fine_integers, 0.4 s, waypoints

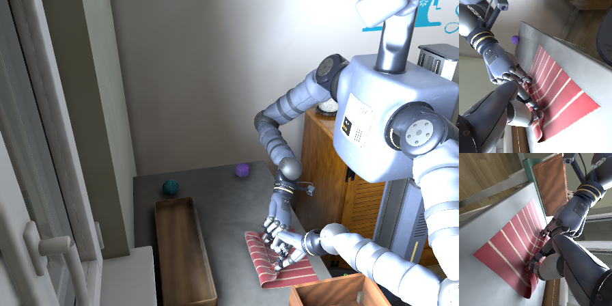R 357 8 27, 57 -1 -82, 2 100 0, 0, tips 15 38 125, 17 52 126, 6 45 63, -10 43 56, -22 42 51. L 361 115 28, 57 -1 -82, 2 100 0, 0, tips 13 -39 125, 16 -53 126, 6 -45 63, -10 -43 56, -22 -41 51. Base. Camera 662 846 842, -19 -84 -50, -97 23 -1
35744,778,2678,277,25361,-116,0,1474,3838,12481,1652,5173,12567,606,4476,6262,-997,4276,5604,-2189,4188,5093,36066,11547,2782,306,25317,-63,0,1348,-3926,12481,1637,-5278,12593,613,-4484,6305,-994,-4291,5599,-2155,-4140,5071,0,0,0

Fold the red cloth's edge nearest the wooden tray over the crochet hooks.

35761,647,2605,293,25371,-176,2,1713,5908,11696,2064,3063,11697,606,4477,6252,-1008,4296,5585,-2133,4136,5057,36124,11740,2793,278,25322,-10,0,1752,-6042,11642,2043,-3110,11728,614,-4492,6306,-1008,-4318,5584,-2115,-4141,5066,21,-3,11
